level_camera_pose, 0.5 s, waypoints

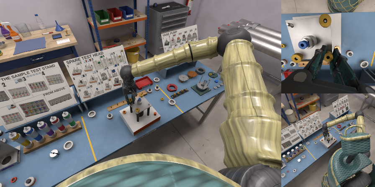R -69 682 555, 0 100 0, -98 0 -21, 21. Head -16 48. Camera 889, 0 74 67, 100 0 0
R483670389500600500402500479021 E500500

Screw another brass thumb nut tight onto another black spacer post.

R483670389500600500401500516013
